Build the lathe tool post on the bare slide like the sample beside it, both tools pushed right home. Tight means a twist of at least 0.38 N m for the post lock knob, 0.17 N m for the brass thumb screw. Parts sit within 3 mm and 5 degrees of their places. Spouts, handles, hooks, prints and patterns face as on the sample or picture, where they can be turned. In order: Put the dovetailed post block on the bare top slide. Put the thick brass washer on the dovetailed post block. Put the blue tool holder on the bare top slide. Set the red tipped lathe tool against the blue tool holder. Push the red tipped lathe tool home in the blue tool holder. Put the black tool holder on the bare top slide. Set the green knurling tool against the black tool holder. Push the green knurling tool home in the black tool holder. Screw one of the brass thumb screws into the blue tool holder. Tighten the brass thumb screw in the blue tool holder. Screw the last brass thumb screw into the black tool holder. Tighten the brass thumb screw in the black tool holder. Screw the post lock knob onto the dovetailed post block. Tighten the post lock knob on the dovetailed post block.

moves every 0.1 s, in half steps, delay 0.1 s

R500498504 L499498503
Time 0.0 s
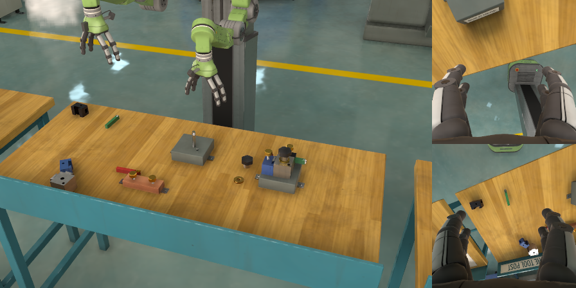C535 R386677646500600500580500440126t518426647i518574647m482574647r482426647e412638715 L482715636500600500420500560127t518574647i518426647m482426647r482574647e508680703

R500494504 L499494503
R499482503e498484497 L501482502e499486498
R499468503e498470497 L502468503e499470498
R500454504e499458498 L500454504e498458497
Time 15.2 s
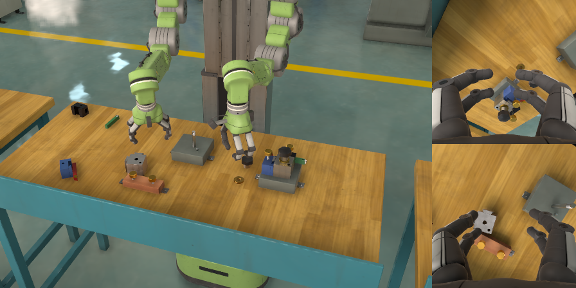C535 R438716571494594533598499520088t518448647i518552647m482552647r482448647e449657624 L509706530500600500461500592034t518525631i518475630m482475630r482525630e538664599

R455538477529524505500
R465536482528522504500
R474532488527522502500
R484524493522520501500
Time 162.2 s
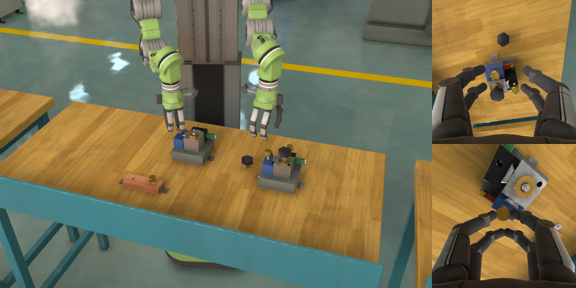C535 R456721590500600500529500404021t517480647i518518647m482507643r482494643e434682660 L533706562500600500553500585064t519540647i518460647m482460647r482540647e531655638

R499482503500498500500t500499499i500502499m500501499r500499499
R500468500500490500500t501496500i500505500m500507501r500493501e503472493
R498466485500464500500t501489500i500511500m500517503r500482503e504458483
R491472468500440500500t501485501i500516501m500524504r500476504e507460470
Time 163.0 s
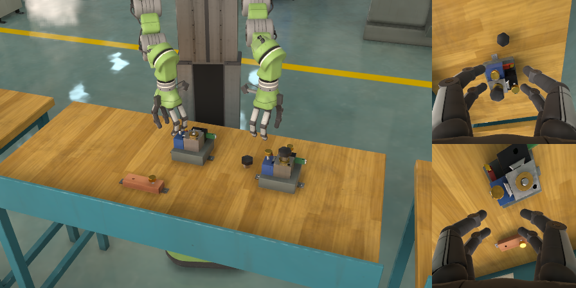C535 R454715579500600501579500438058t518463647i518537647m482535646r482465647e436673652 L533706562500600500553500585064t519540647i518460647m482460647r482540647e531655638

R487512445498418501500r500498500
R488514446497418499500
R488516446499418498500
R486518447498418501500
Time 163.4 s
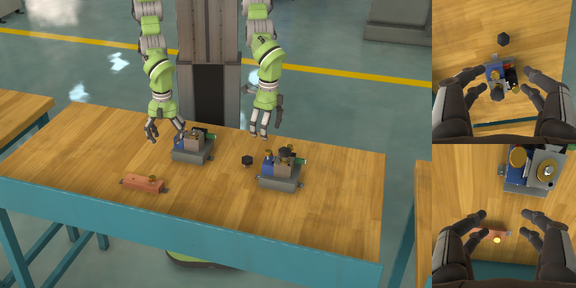C535 R451717568500600501599500486059t519463647i518538646m482537646r482463646e437670642 L533706562500600500553500585064t519540647i518460647m482460647r482540647e531655638

R488520446498418501500
R488520446497418499500
R488520446499418498500
R488520446497418499500
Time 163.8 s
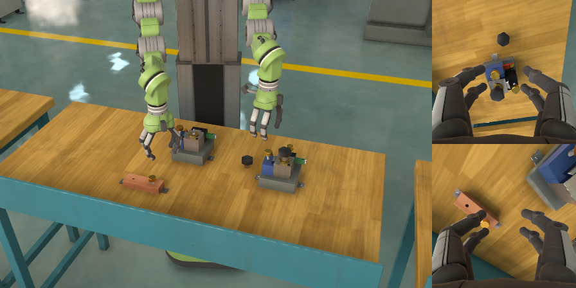C535 R449722556500600501589500545059t519463647i518538646m482537646r482463646e437667631 L533706562500600500553500585064t519540647i518460647m482460647r482540647e531655638

R487518449497422499500
R487516454498430501500
R490512457498452501500
R491508463497476499500
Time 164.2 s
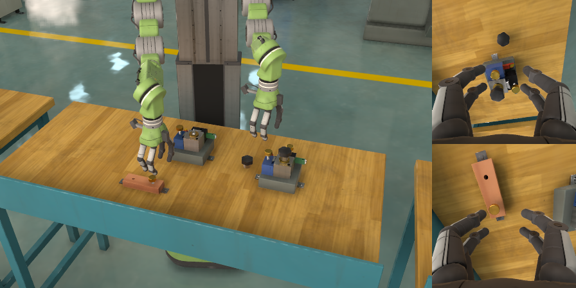C535 R446726545500600501551499586059t519463647i518538646m482537646r482463646e437663621 L533706562500600500553500585064t519540647i518460647m482460647r482540647e531655639

R493504478
hold
hold
hold
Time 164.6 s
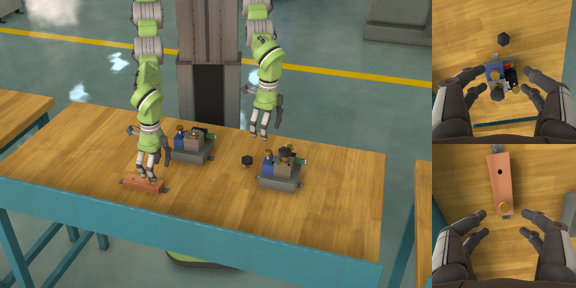C535 R445727539500600500542500591059t519463647i518538646m482537646r482463646e437661616 L533706562500600500553500585064t519540647i518460647m482460647r482540647e531655639

R500500504500494500500t500503500i500497500m500497500r500503500
R502504503500488500500t500505500i500495500m500495500r500505500
R502510503500484500500t500505500
R501514506500480500500t500505500i500495500m500495500r500505500
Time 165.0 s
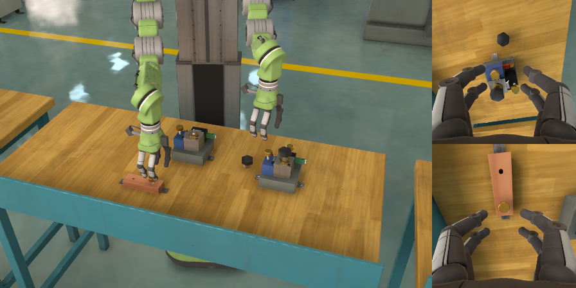C535 R445728539500600500536500593052t519466647i518535646m482534646r482466647e437661616 L533706562500600500553500585064t519540647i518460647m482460647r482540647e531655639

R500524507500482500500t500504500i500495500m500496500r500505500
R499532506500488500500t500509498i500487497m500488497r500513497
R499534503500494500500t500502500i500498500m500498500r500502500
R501528502
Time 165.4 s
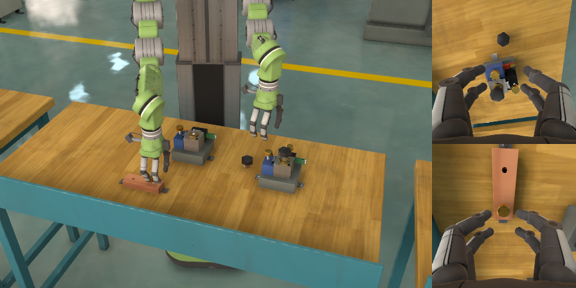C535 R445733540500600501526499596040t519472646i518528646m482528646r482472646e437662616 L533706562500600500553500585064t519540647i518460647m482460647r482540647e531655639

R499516503t500497501
hold
R499498503
hold
Rt500503500i500498500m500498500r500503500
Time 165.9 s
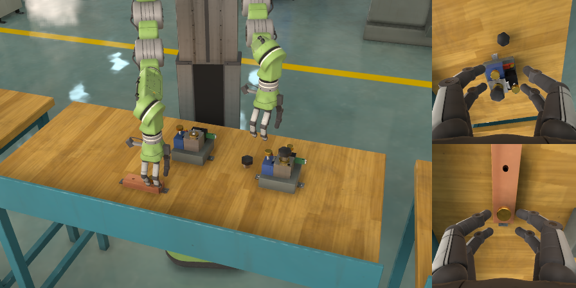C535 R445737540500600500525500597042t519471647i518529646m482529646r482471647e437663616 L533706562500600500553500585064t519540647i518460647m482460647r482540647e531655639

Rt500508500i500492500m500492500r500508500
Rt500512500i500488500m500488500r500512500
R499500503t500512500i500488500m500488500r500512500
Rt500502500i500495500m500495500r500505500
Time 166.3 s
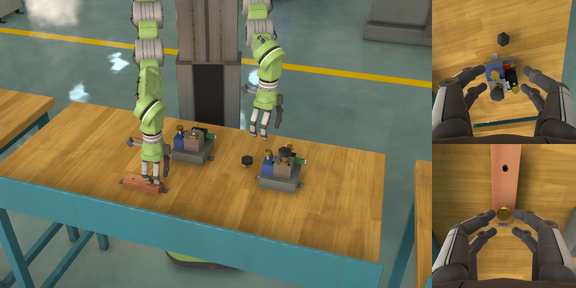C535 R445737540500600500526500597028t519479647i518523647m482522646r482478647e437663616 L533706562500600500553500585064t519540647i518460647m482460647r482540647e531655639

Rt500509496i500486495m500487495r500513495
R499500503t500522489i500468483m500471484r500529484
Rt500534480i500455470m500460472r500540471
Ri500456470m500469477r500531477
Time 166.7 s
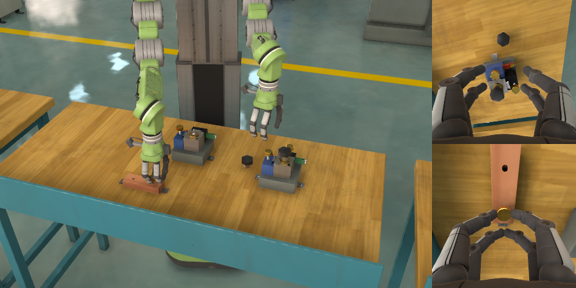C535 R445737540500600500526500597019t519483646i518518646m482506642r482494642e437663616 L533706562500600500553500585064t519540647i518460647m482460647r482540647e531655639

Rt500534480i500454469m500469478r500531477
Rr500531479
hold
hold
R499480503
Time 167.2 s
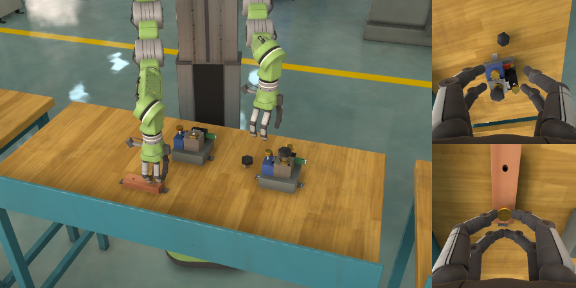C535 R445737540500600500526500597017t519484645i518518646m482505641r482495641e437663616 L533706562500600500553500585064t519540647i518460647m482460647r482540647e531655639

R499462503500498500500
R500452504500486500500
R504448510500470500500
R510446524500448500500
